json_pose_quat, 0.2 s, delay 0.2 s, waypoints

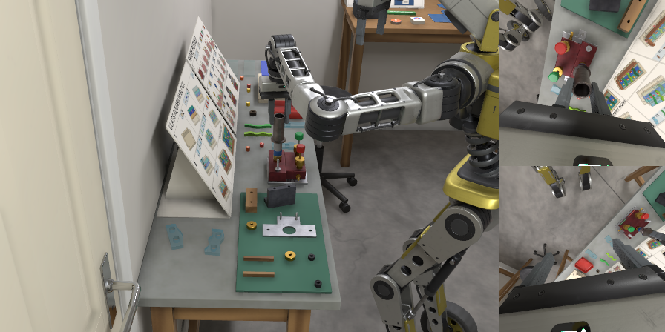R 339 36 363, 0 0 -100, 0 100 0, 110. L 444 319 174, 0 0 -100, 70 71 0, 31. Camera -366 1484 889, 53 -67 -52, -78 -62 1
{"right": {"position": [0.339, 0.036, 0.363], "rotation": [0.000, 0.000, 1.000, 0.001], "gripper": 0.110}, "left": {"position": [0.444, 0.319, 0.174], "rotation": [0.000, 0.378, 0.926, -0.002], "gripper": 0.031}}

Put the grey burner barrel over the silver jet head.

{"right": {"position": [0.339, 0.037, 0.363]}, "left": {"position": [0.445, 0.319, 0.171], "rotation": [0.001, 0.376, 0.926, -0.001], "gripper": 0.000}}
